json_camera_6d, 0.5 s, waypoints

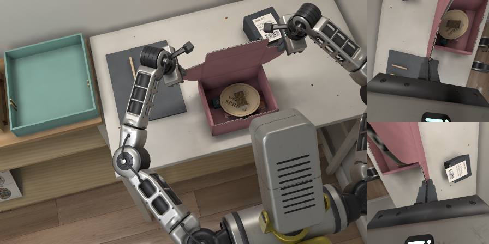R 309 -238 1451, -14 23 96, -24 -95 19, 2. L -6 -157 1445, 36 9 93, 26 95 -19, 2. Base. Camera 1446, -6 -43 -90
{"right": {"position": [0.309, -0.238, 1.451], "rotation": [-0.960, 0.209, -0.186, -0.244, -0.951, 0.193], "gripper": 0.002}, "left": {"position": [-0.006, -0.157, 1.445], "rotation": [0.895, -0.310, -0.320, 0.259, 0.946, -0.192], "gripper": 0.002}, "base": [0.000, 0.000, 0.000]}

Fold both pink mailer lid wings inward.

{"right": {"position": [0.307, -0.223, 1.446], "rotation": [-0.972, -0.224, -0.079, 0.200, -0.952, 0.231], "gripper": 0.000}, "left": {"position": [0.010, -0.137, 1.440], "rotation": [0.699, -0.678, -0.228, 0.653, 0.735, -0.186], "gripper": 0.000}, "base": [0.001, 0.000, 0.000]}
